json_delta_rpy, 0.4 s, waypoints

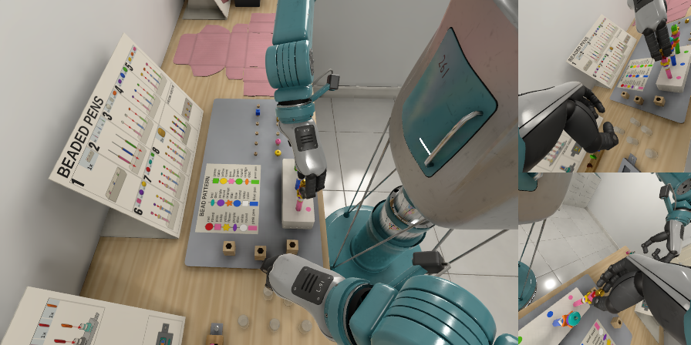R 362 97 174, 0 -1 -100, -26 97 -1, 18, tips 15 30 125, 24 63 125, 6 63 125. L 393 311 212, 0 0 -100, -86 51 0, 13, tips 17 -27 106, 17 -66 107, 6 -44 74. Base. Camera 438 398 660, 2 -55 -84, -100 -3 -1

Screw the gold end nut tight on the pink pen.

{"right": {"position": {"x": -0.8, "y": 0.6, "z": -0.7}, "rotation": {"roll": 0.3, "pitch": 0.4, "yaw": 46.4}, "grip": 0.20, "thumb": {"thumb_x": 0.1, "thumb_y": -0.4, "thumb_z": 0.0}, "index": {"index_x": 0.1, "index_y": 0.5, "index_z": 0.5}, "middle": {"middle_x": 0.0, "middle_y": -0.1, "middle_z": 0.0}}, "left": {"position": {"x": 0.0, "y": 0.0, "z": -0.5}, "grip": 0.14, "thumb": {"thumb_x": -0.3, "thumb_y": -0.1, "thumb_z": -0.2}, "index": {"index_x": 0.0, "index_y": 0.1, "index_z": -0.1}, "middle": {"middle_x": 0.0, "middle_y": -0.2, "middle_z": -0.5}}}
